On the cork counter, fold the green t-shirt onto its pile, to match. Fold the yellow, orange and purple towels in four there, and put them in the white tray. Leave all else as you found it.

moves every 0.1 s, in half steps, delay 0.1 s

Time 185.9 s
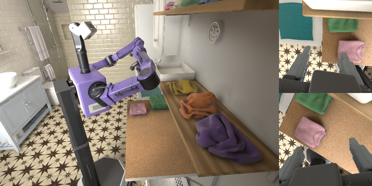C528 R507605506518597519572500430094e508566413 L507600566524597510492512401060e426588585

L505472514514522501500
L505472514514522501500
L504470513513522499500
L504470513513522499500
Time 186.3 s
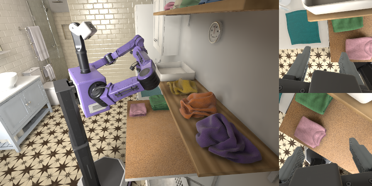C528 R507605506518597519572500430094e508566413 L508595569525596514479520404060e425583585

L504472513513522499500
L504470513513522499500
L504472513513522499500
L504470513513522499500
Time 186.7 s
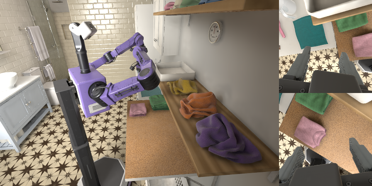C528 R507605506518597519572500430094e508566414 L509590571528594518466527410060e424579584

L505472514513522499500
L504470513513522499500
L504472513514522498500
L504472513514522498500
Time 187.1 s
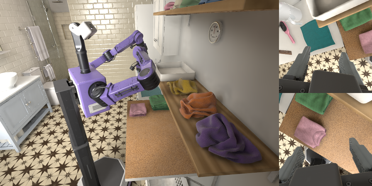C528 R507605506518597519572500430094e508566414 L510584574531592522452535419060e423575584

L505472514513522499500
L505470514514522501500
L504470513514522501500
L504470513513522499500
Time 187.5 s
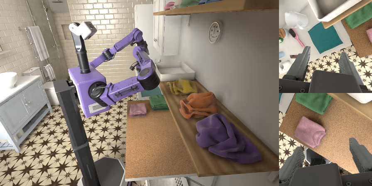C528 R507605506518597519572500430094e508566414 L511579576534590525442542430060e422572583

L504472513513520499500
L502476511510518499500
L502480509510514499500
hold
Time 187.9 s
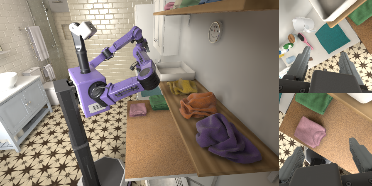C528 R507605506518597519572500430094e508566413 L511574578538589527434546440060e422570582

L501494501503504500500
hold
hold
hold
B500500497
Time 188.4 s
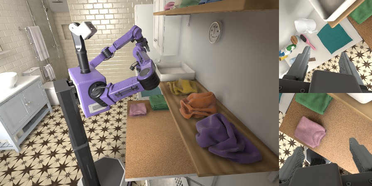C528 R507605506518597519572500430094e508566413 L511574578538588528433547442060e422569582

B500500489
B500500477
L503500497 B500500465
R502500496 B500500453
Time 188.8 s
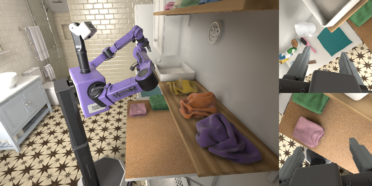C528 R509605500519597518568500426094e505566407 L517574572540588525430547446060e428569581

R502500493 L503500494 B500500443
B500500434
L499498496 B500500427
L499498496 B500500422
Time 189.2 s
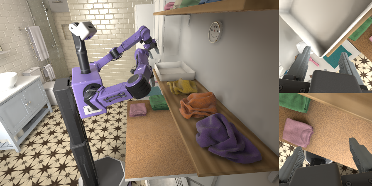C528 R512605482522597515556500417094e496566394 L532574552543588519423547457060e442569575

B500500419
B500500418
B500500418
B500500421
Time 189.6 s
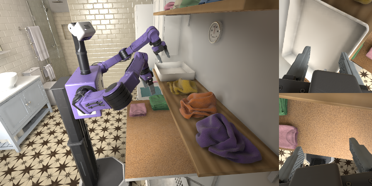C528 R511605454524597509535500406094e476566373 L547574518546588509415547476060e464569562

B500500426
B500500432
B500500440
L500500503 B500500450
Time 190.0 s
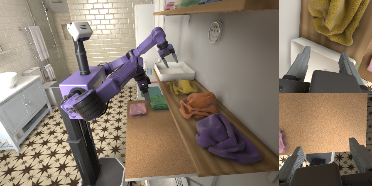C528 R505605429526596504513500401094e448566356 L553574482547588498412547496060e485569541

B500500461
L501500504 B500500472
R501500504 L500500506 B500500485
R503500506 L501500507
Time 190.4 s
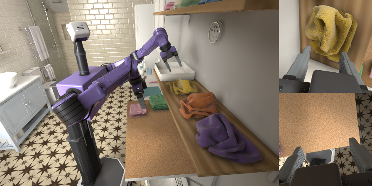C528 R501605419526596501504500400094e439567352 L554574469547588494412547503060e491569534

hold
hold
hold
hold
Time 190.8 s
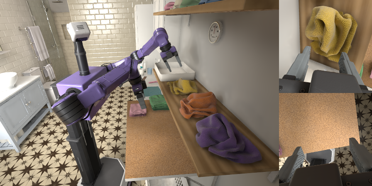C528 R501605420526597501504500400094e438566352 L554574470546588494412547503060e491569534

hold
L503510497501498501492
L509520495503498506500
L513536491502496509500
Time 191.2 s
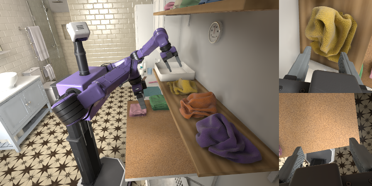C528 R501605420526596501504500400094e438566352 L555575469546589495411546503052e491569533

L516544485504494510500
L519550483505494512500
L521550484505494512500
L520550490504496507500
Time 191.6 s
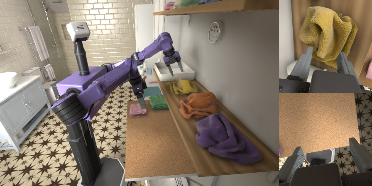C528 R501605420526597501504500400094e438566352 L557582467540592498408540501052e492571529

L520552495
L520554498501498501500
L520552501
L517544501
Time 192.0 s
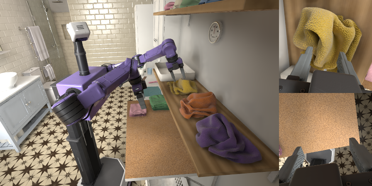C528 R501605420526596501504500400094e438566352 L562593466537593500407537500052e494576526

L513534499
L507520499
hold
hold
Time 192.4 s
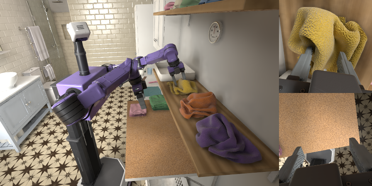C528 R501605420526597501504500400094e438566352 L563597466537593500407537500052e495579526

hold
L500500500500500500493
hold
L500500500500500500493
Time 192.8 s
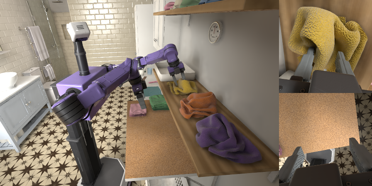C528 R501605420526597501504500400094e438566352 L563597466537593500407537500045e495579526

hold
L500498500500500500493
hold
L500500500500500500493
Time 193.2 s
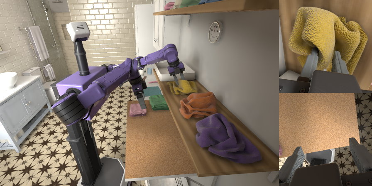C528 R501605420526597501504500400094e438566352 L563597466537593500407537500031e495579526

hold
L499500501500500500493
hold
L500498500500500500493
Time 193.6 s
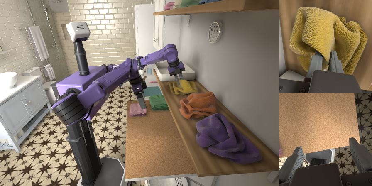C528 R501605420526597501504500400094e438566352 L563597466537593500407537500017e495579526

L500500500
L500500500500500500496
hold
hold
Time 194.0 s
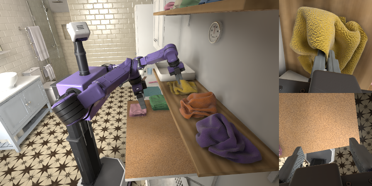C528 R501605420526597501504500400094e438566352 L563597466537593500407537500008e495579526

hold
L500500500500500500497
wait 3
R500504497504496496500 L497486500
R499506493508492490500 L494470500
R499512487512486486500 L492450500
R498514483517480482500 L490440498
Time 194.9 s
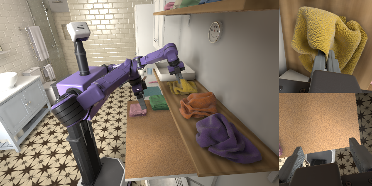C528 R501606419529596505507503400094e436570349 L563595466537593500407537500008e494576525

R500518482519478480500 L489432497
R500516482519478480500 L490430498
R500516482519478480500 L489428499
R500516482518478478500 L490430501
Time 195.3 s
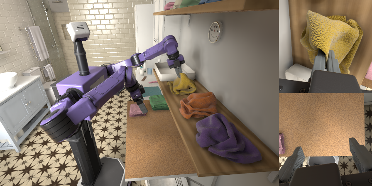C528 R501609416539590520521512403094e427579341 L561583465537593500407537500008e491569521

R498516483518478478500 L490430501
R498516483519478480500 L489430499
R498516483519478480500 L489430499
R498516483519478480500 L489430499499502499500
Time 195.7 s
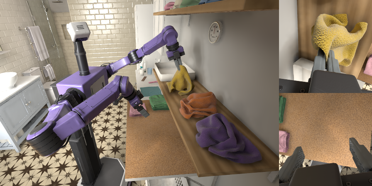C528 R501612413545583534534519408094e419586337 L560572466537593500407537500008e488563516

R498516483519478480500 L483434499496502498500
R497514481519478480500 L475438499494502497500
R495514483519478480500 L463444498493502495500
R495514483519478480500 L455446498489504494500
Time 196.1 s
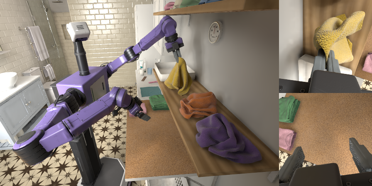C528 R501614410549572550549524416094e408592334 L557560465538593498407538501008e482556510

R497494503496506504500 L497500500500498500500
hold
R502488514 L499498501500500500500
hold
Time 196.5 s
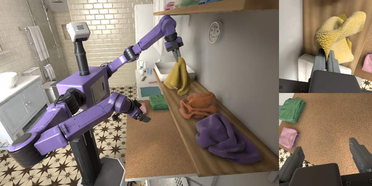C528 R501614410549570551551525418094e406592334 L557561465537593499407537500008e482556510

hold
hold
hold
hold
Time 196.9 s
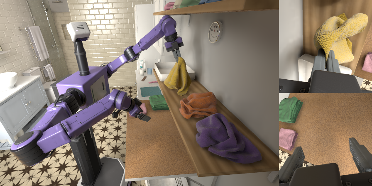C528 R501615410549571551550524417094e407592334 L557561465537593498407537501008e482556510

hold
hold
hold
hold
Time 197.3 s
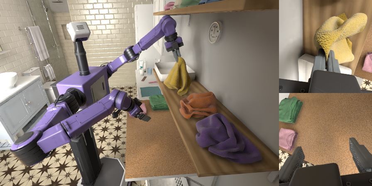C528 R501615410549571551550524417094e407592334 L557561465537593498407537501008e482556510

hold
hold
hold
hold
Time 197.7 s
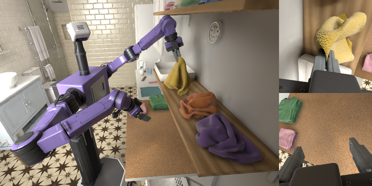C528 R501615410549571551550524417094e407592334 L557561465537593498407537501008e482556510

hold
hold
hold
hold
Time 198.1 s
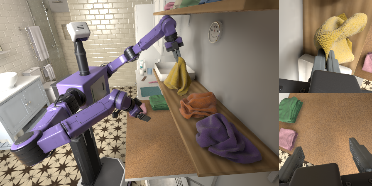C528 R501615410549571551550524417094e407592334 L557561465537593498407537501008e482556510

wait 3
R499500499 L496498498
R497504497503496497500 L487502498499500496500
R496506493507490493500 L476506497498502491500
R495510488512484486500 L459512499497502484500
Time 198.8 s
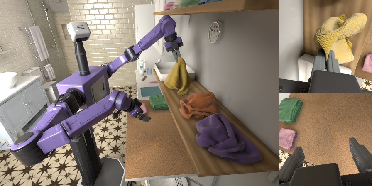C528 R501615410549570552552525418094e406592334 L556561465538592498408538501008e483556511

R495512486517482482500 L446512500495502483500
R495516483519480480500 L439508498491504484500
R495516480519480480500 L435500494488506489500
R495516480518480478500 L434494492485506492500
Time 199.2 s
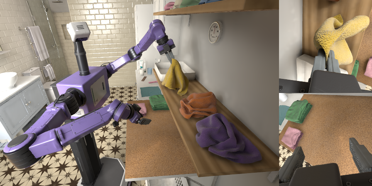C528 R500618407549557566565527429094e398596334 L546563465548587493413548501008e488562531

R495516480518478478500 L434492492485506492500
R495514480519478480500 L434492495483506493500
R494514481519478480500 L434492495483506493500
R494514481519480480500 L434492495483506493500
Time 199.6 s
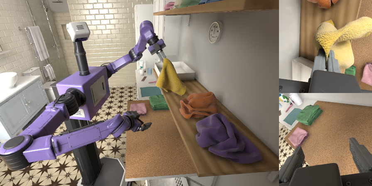C528 R499621403546543578577526441094e394597334 L534561463552584483415553499008e489565539

R494516481518480478500 L435492494485506492500
R494516478518480478500 L435488494485508495500
R493514480518478478500 L434484492485508498500
R493514480519478480500 L437476492484508503500
